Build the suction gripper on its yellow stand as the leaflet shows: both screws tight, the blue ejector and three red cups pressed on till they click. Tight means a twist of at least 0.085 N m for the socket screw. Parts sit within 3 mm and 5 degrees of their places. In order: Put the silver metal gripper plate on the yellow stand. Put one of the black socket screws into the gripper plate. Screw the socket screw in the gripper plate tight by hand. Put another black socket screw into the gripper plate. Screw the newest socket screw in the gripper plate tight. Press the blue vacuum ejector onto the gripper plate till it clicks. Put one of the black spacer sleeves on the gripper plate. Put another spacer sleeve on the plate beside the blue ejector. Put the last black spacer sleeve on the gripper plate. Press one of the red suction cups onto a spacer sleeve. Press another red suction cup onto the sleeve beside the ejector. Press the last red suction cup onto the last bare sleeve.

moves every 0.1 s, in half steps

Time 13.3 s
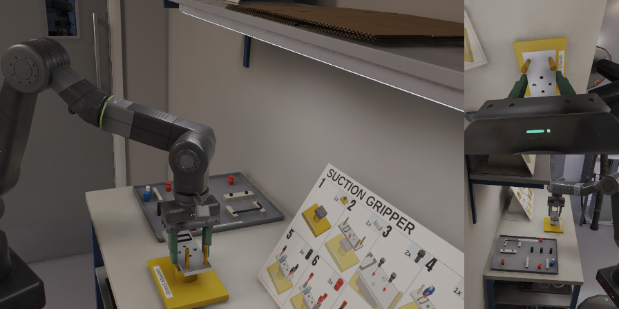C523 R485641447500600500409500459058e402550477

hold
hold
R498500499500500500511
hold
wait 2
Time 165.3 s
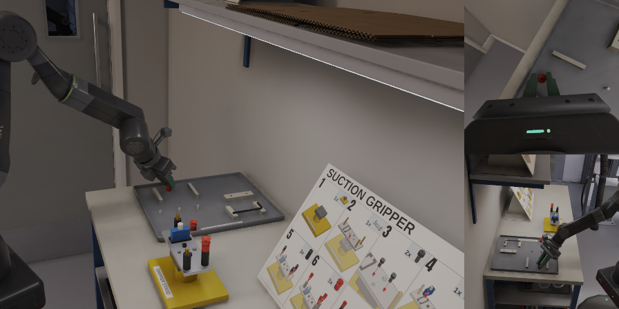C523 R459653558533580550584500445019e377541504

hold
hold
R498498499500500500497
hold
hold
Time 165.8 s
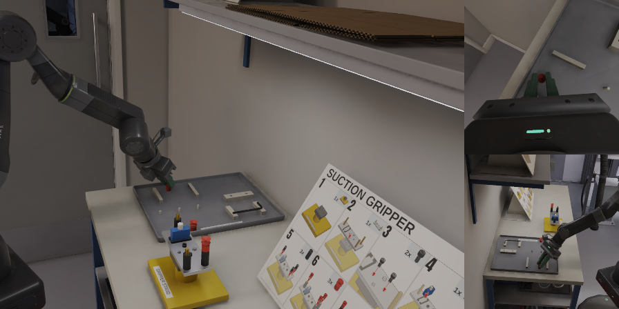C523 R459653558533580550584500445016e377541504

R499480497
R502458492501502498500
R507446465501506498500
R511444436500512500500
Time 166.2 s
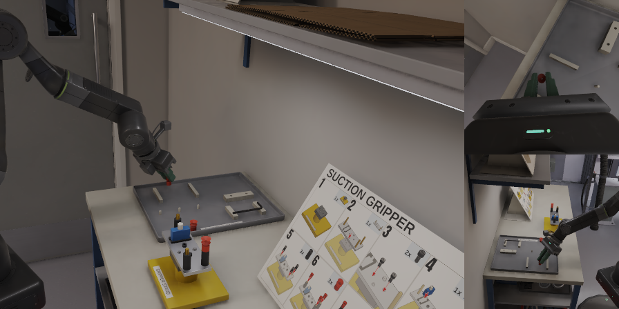C523 R460646555534580550583500444016e372539500

R517448416500516500500
R519456408500516500500
R519460404500518500500
R520460402500518500500
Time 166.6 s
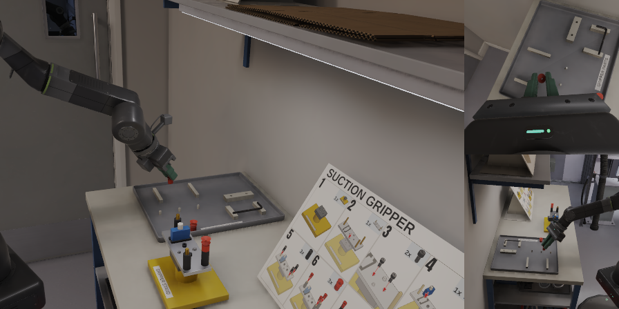C523 R464636535540579546575500434016e364537492

R520462402499518502500
R521464403499518502500
R521466403500520500500
R520466402498520499500
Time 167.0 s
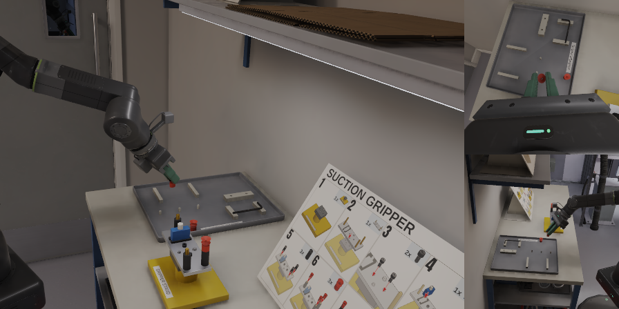C523 R468628514545579540565501424016e359536488

R520466402498518499500
R520468402500518500500
R521470400499520502500
R520472402499520502500
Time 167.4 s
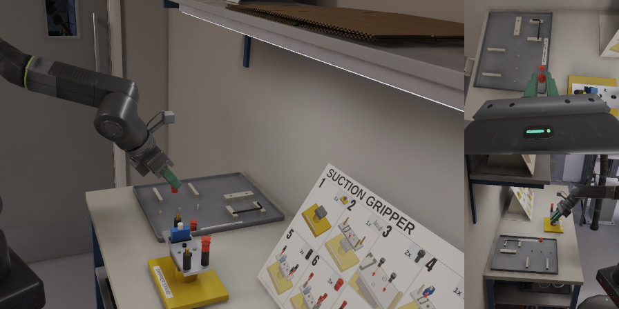C523 R472621492550580534554501416016e358536486

R518476410500516500500
R517480421498514499500
R514488435498512499500
R510498451500510500500
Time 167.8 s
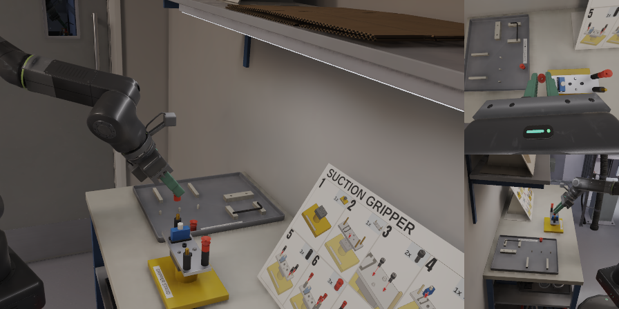C523 R476617474554580528544501410016e361536484

R505516469500508500500
R501528485
R499522497
hold
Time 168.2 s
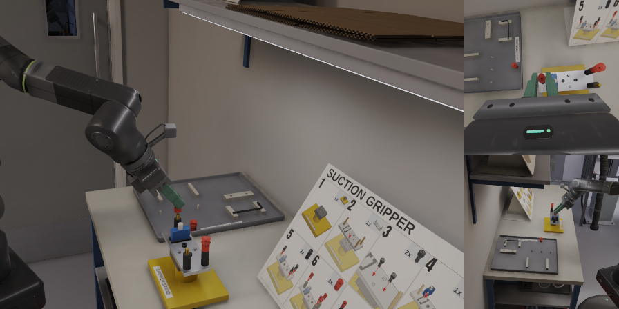C523 R477621469555580526541502409016e364537483

hold
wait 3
R498498504
hold
hold
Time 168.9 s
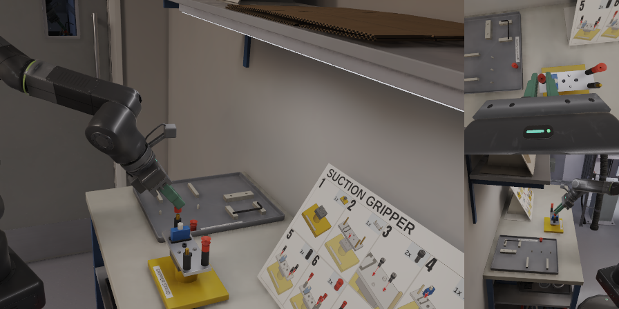C523 R477621470555580526541501409016e364537483

hold
R499504502
R499506502
R499506502
R500504500
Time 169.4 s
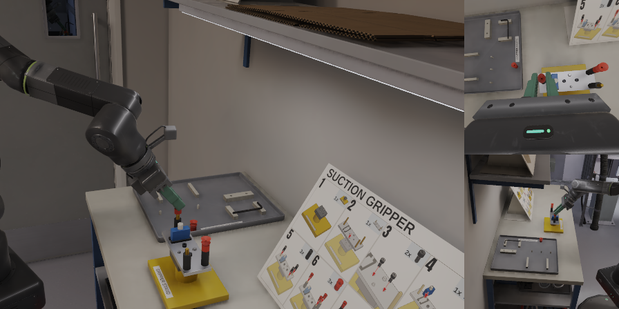C523 R477622470555580526541502409016e364537483

R500504500
R499504502
hold
hold
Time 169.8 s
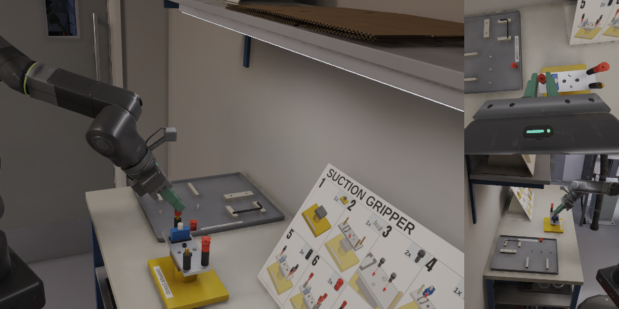C523 R477623470555580526541501409016e365537483

R497504501499500502496
R497506501
R499508502
R499510502500500500500
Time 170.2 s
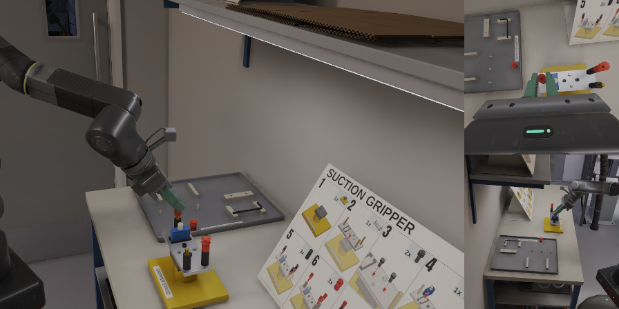C523 R477623470555580526541501409016e365537483

R499514502500500500505
R499512502499500502505
R499504502499500502505
R499498502500500500505
hold
R500498500500500500505
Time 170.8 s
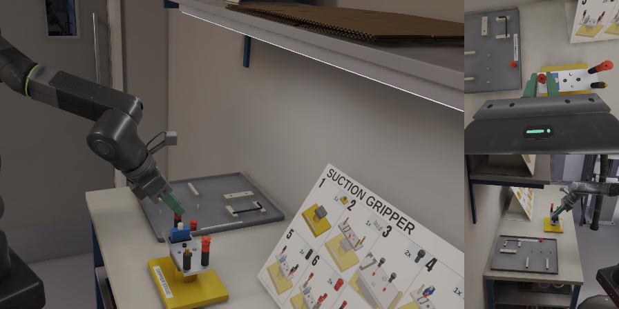C523 R477625470554580526541501409018e366537483

hold
R497500501501500498505
hold
R499498502498500499500
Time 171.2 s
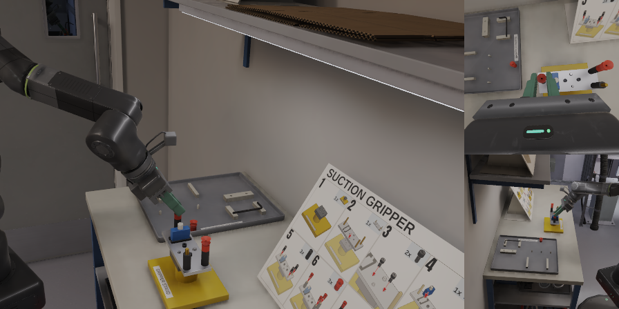C523 R477625470555580526541502409018e365537483

hold
hold
R500504500500500500490
R500510500
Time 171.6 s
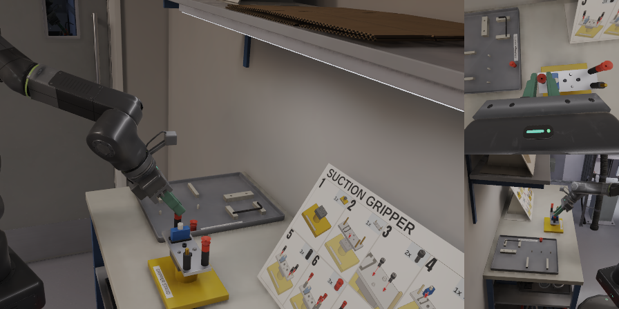C523 R477625470554580526541501409018e366537483

R501512503499500502500
R501516503
R501518503
hold
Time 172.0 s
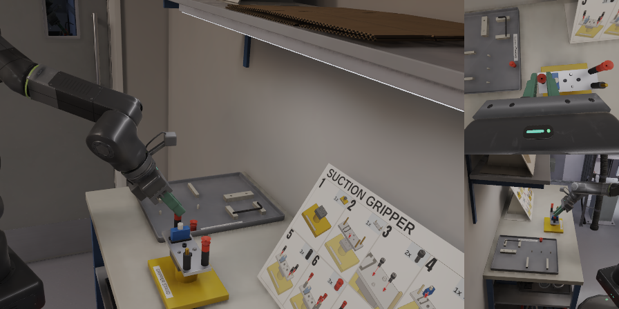C523 R477625470555580526541501409018e366537483

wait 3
R502510501
R500506500
R499500502500500500500
R497496501
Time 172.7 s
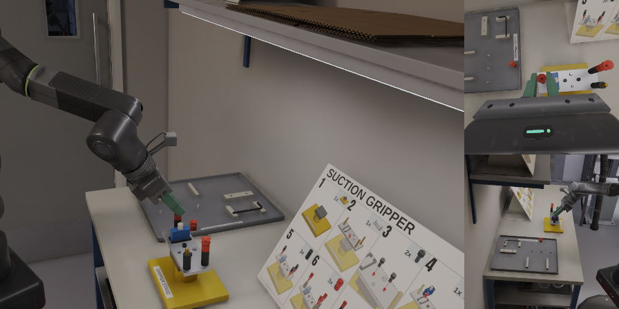C523 R477625470554580526541501409018e366537483

R497494501
hold
hold
R497494501501500498510
R497494501501500498508
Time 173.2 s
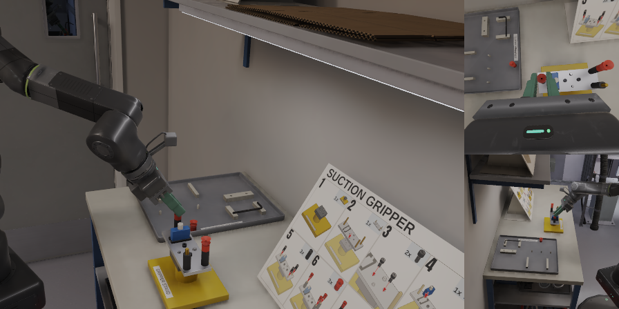C523 R477625470555580526541502409020e366537483

hold
R497498501
hold
hold
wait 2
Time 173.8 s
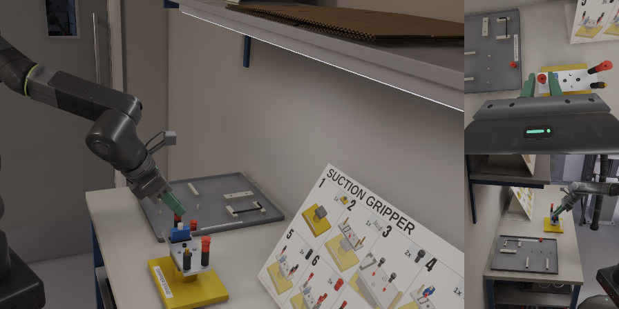C523 R477625470555579526541501409026e365537483

hold
R499478502
R500460509500500500507
R504464536498498499500
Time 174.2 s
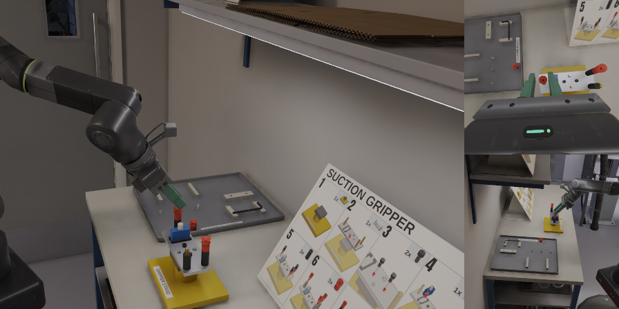C523 R477620471555579526541501409026e363537483

R509484568
R514504589500496500500
R515522596500496500500
R515534592498496499500
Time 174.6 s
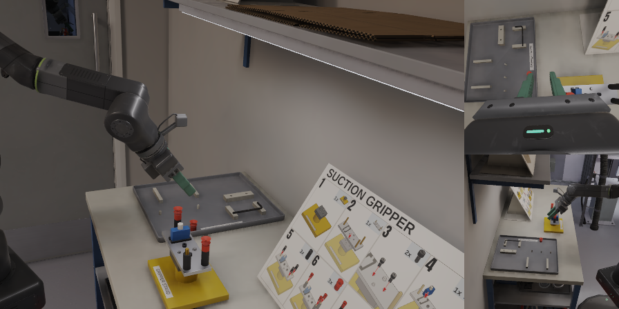C523 R481622490554580527544500410033e364537486

R513542583
R509556565501498498500
R505566546
R502568526
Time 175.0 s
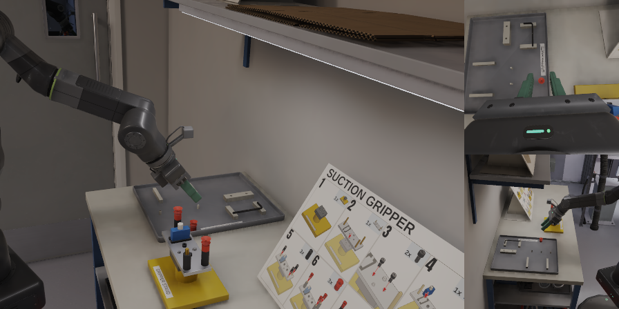C523 R483635503554579527545500411033e371538489

R502566514500498500500
R500556504
R499544502
R498524499
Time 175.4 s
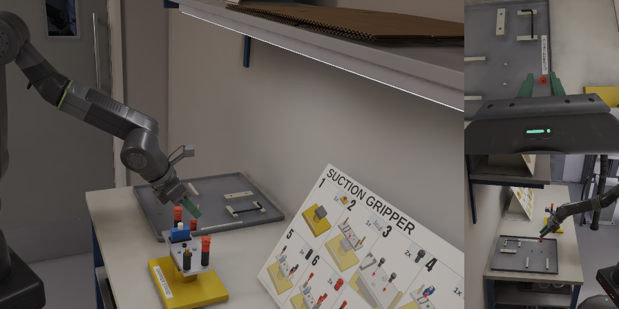C523 R483646504554580527546500411033e379540491

hold
hold
hold
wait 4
R498514499
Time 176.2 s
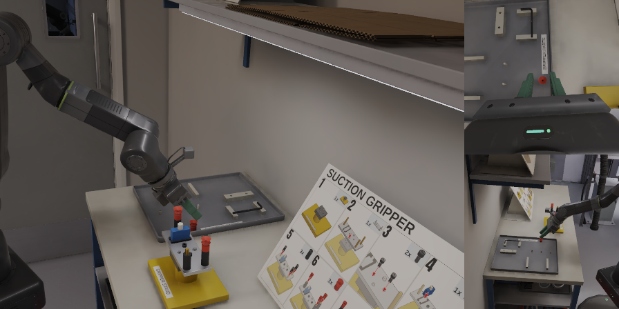C523 R483646504554580527546500411033e379540491

R498528499
R498532499
R498526499
R498516499
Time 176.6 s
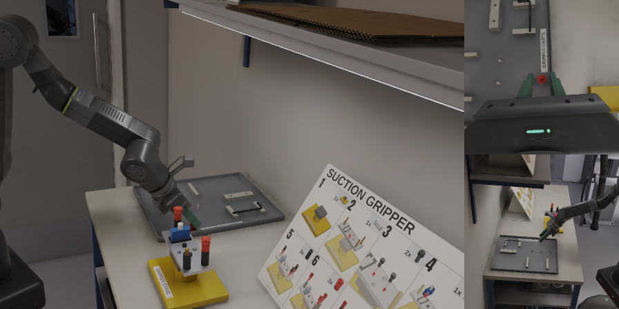C523 R483653504554580527546500411033e384542491

hold
hold
R497498501500500500497
hold
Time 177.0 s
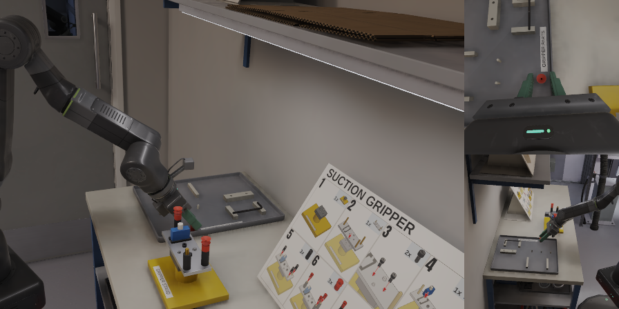C523 R483653504554580527545500411032e384542491

hold
R497498501500500500497
hold
R498498499500500500497
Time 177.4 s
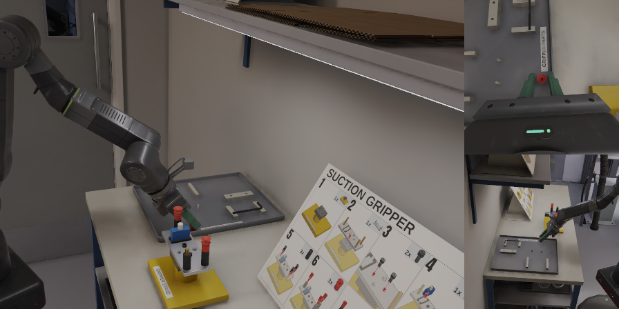C523 R483653504554580527546500411027e384542491

hold
R500500500501500498497
R499500502
R497498501500500500497
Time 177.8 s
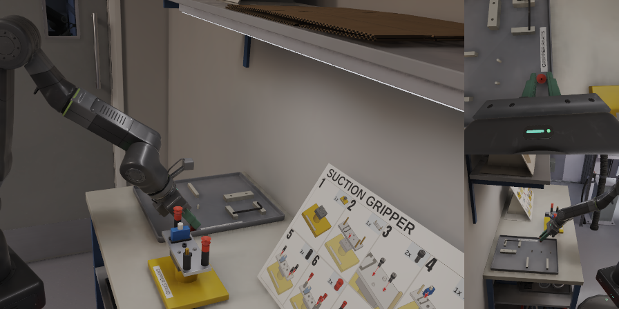C523 R483653504554579528546500411019e384542491

hold
R497498501500500500497
hold
hold
hold
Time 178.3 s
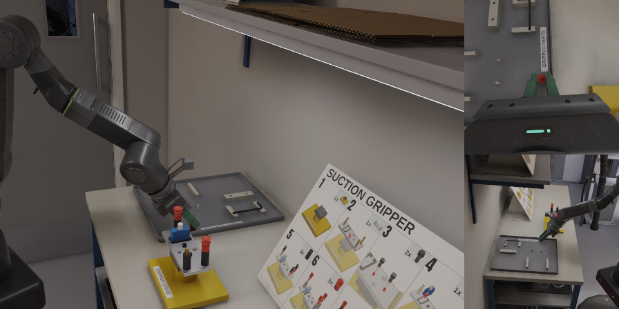C523 R483653504554579528546500411017e384542491

R500500500500500500497
hold
hold
R497498501
R497494501
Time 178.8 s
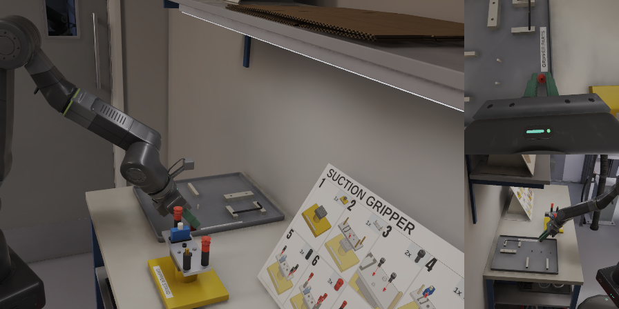C523 R483653504554580528545500411016e384542491

R497476501
R498452499
R498426495
R498408490500502500500
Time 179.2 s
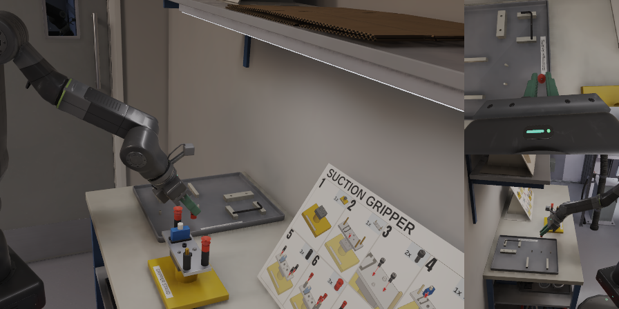C523 R483641503554579528545500411016e378540490

R499400479500504500500
R501402464500506500500
R501414442500510500500
R502430422500514500500
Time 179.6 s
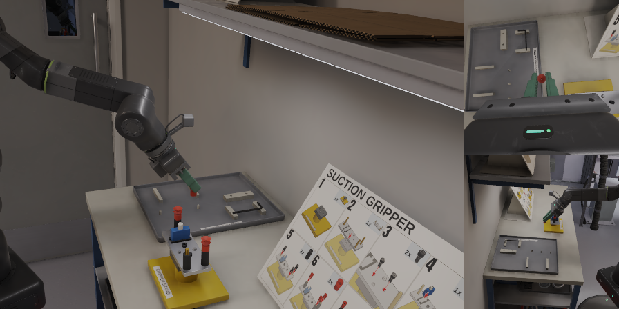C523 R484622493556579525540500408016e367537487

R503454407500516500500
R504474398500518500500
R505484392500518500500
R505490392500518500500
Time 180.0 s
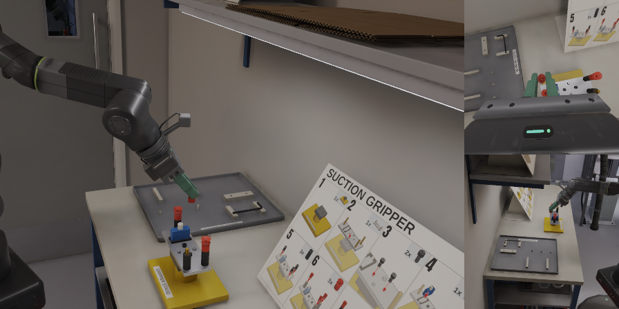C523 R485616470558579518528501404016e366537484

R505492392500520500500
R504494394498520499500
R503496400498518499500
R502500411500516500500
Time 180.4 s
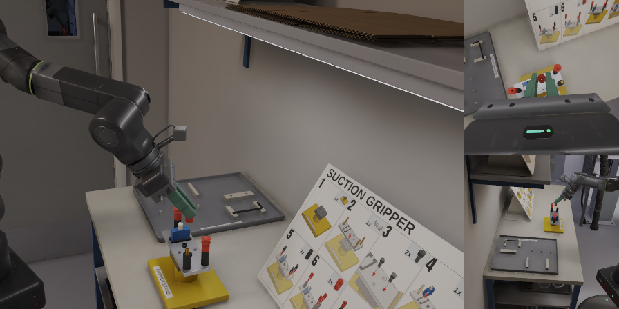C523 R485615447560579510514501401016e370538480

R501504428500512500500
R501512446500510500500
R499522468
R498532486498504499500
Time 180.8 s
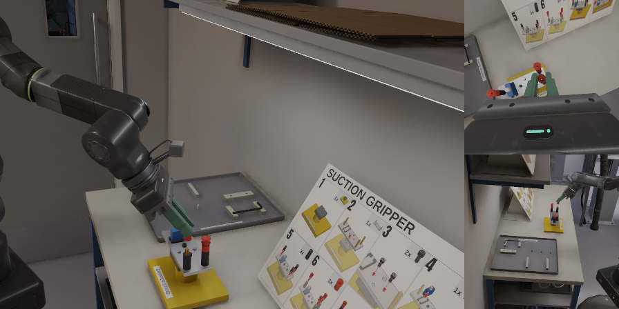C523 R486619437561579507508502400016e374539477

R498524495
hold
hold
hold
R499500502499500502508
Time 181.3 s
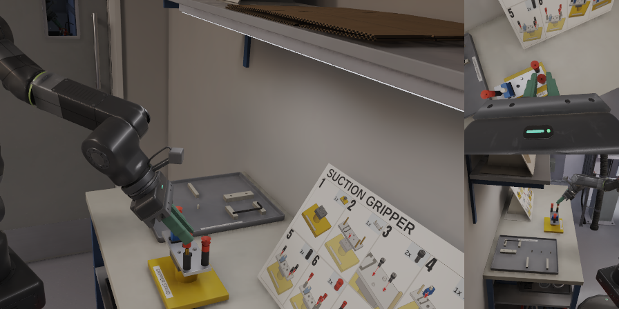C523 R486621436561579505507501400018e375539476

hold
R499500502500500500500
hold
hold
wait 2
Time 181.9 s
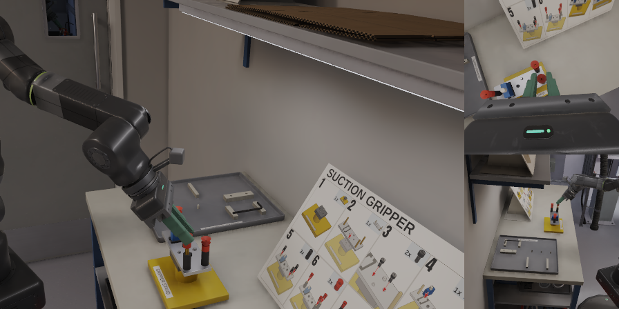C523 R486621437560580505507501400019e375539476

R499504502500500500490
R499508502
R499510502
R499510502
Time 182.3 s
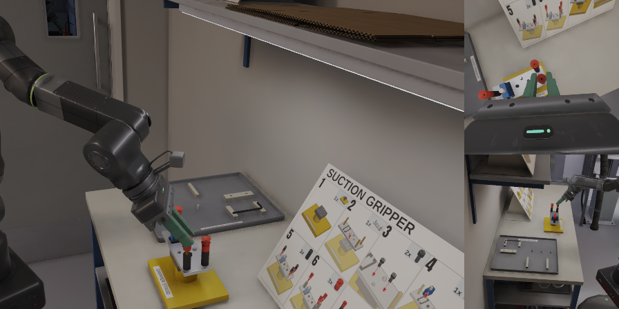C523 R486623437560580505507501400018e376539476

R497512501
R497512501
hold
R499502502
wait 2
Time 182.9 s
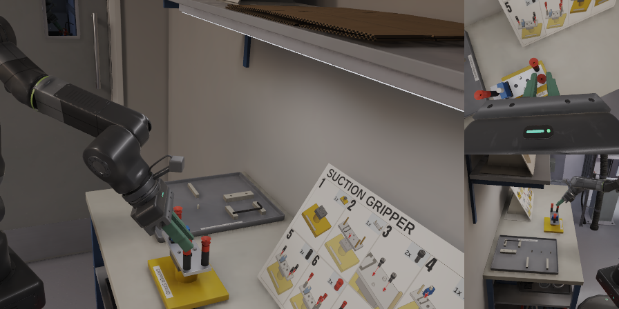C523 R486625437560580505507501400018e376540476

R499504502
R501510503
R501514503501500503500
R501518503
hold
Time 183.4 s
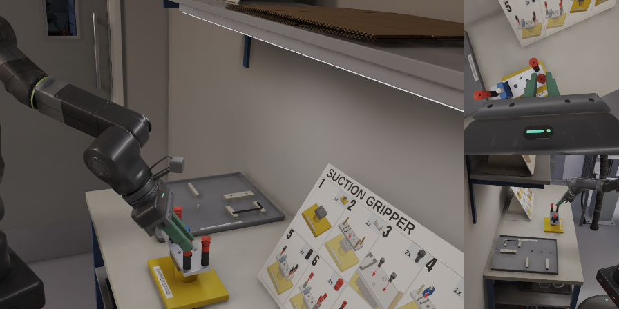C523 R486625437561579505507501400018e377540476

hold
R501510503
R499506502
R499500502500500500500
R497494501
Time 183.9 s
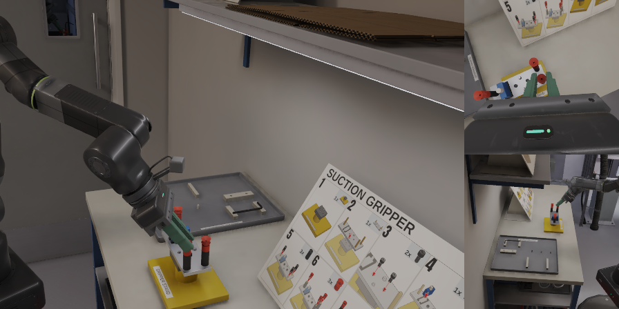C523 R486625437560579505508501400018e376540476

hold
hold
R497494501501500498510
R497494501501500498508
hold
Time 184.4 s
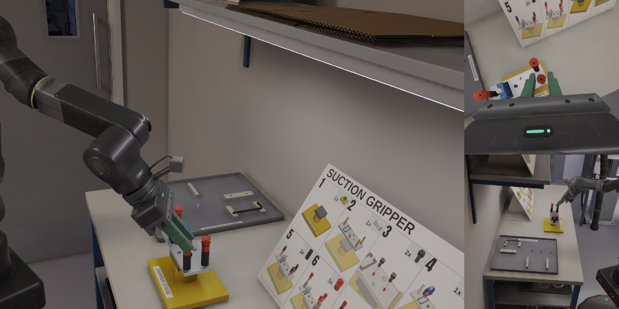C523 R486625437561579505508501400028e376540476

hold
hold
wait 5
R498500504
hold
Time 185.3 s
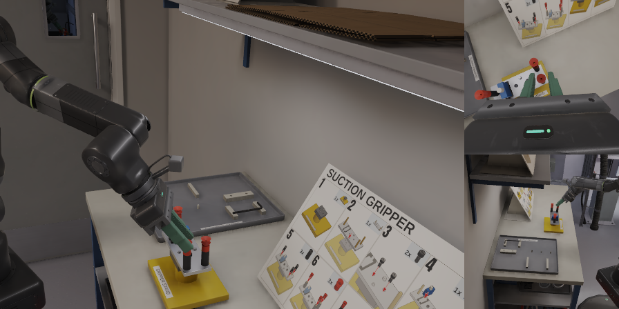C523 R486625437561579505508501400026e376540476

hold
hold
R499478502
R494454503500500500540
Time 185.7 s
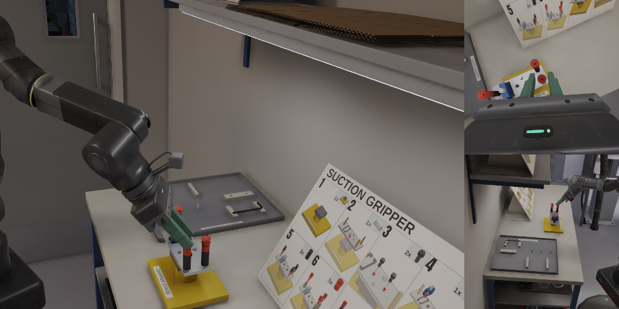C523 R486622437561579506507501400026e375539476

R469438507500500500540
R443436511500500500540
R423440514500500500540
R415446516500500500523
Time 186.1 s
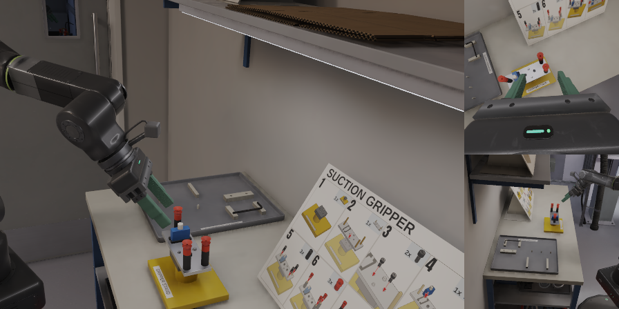C523 R473609439561579505507501400070e362536481

R419456516
R432464514
R452474509
R469482507
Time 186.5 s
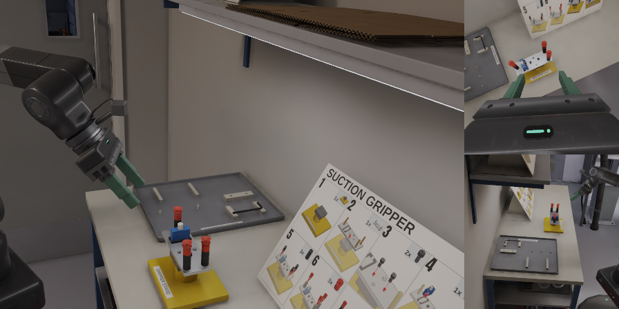C523 R460602442561579505507501400070e347536486

R487492504
hold
R499500502
hold
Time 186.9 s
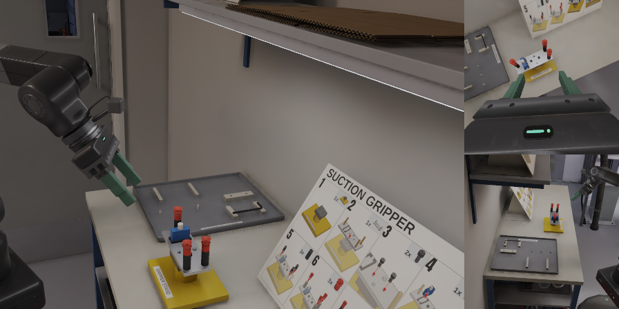C523 R458601442561579506507501400070e345536487

hold
hold
hold
hold
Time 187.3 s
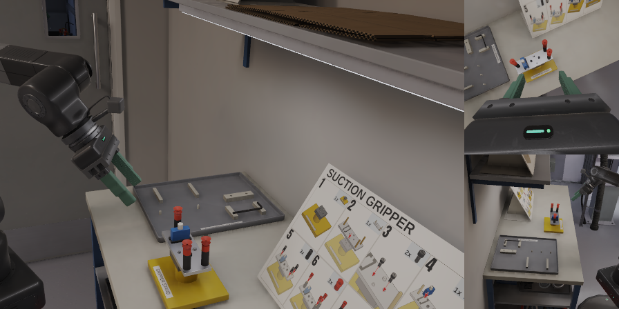C523 R458601442561579506507501400070e345536487

done
